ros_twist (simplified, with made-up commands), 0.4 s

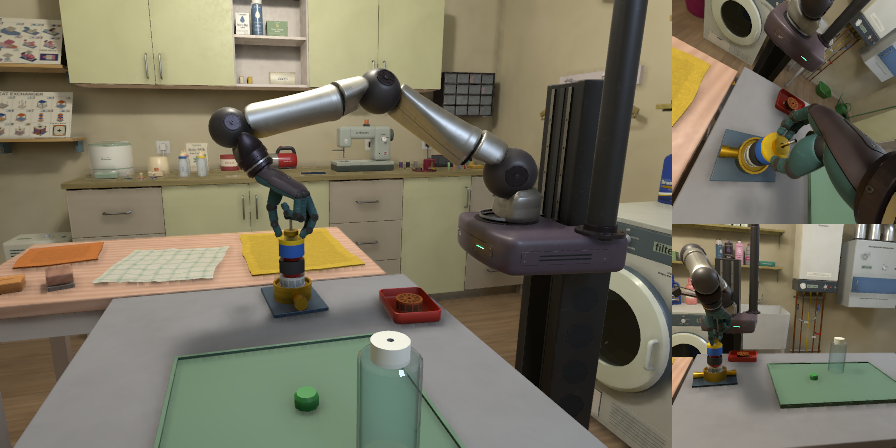R 558 69 976, 1 1 -100, -100 9 0, 35, tips 15 22 125, 24 72 125, 6 72 125, -10 40 66, -21 39 60. Base. Camera 549 941 1187, -9 -97 -22, -100 10 0

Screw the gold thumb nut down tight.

twist: {linear: {x: 0.000, y: -0.001, z: 0.001}, angular: {x: 0.01, y: 0.00, z: -0.02}}
gripper: {position: 0.026}
thumb: {thumb_x: 0.000, thumb_y: 0.015, thumb_z: 0.000}
index: {index_x: 0.000, index_y: -0.011, index_z: 0.000}
middle: {middle_x: 0.000, middle_y: -0.013, middle_z: 0.000}
ring: {ring_x: 0.000, ring_y: 0.000, ring_z: 0.000}
little: {little_x: 0.000, little_y: 0.000, little_z: 0.000}
cmd_vel: {linear: {x: 0.000, y: 0.000}, angular: {z: 0.000}}
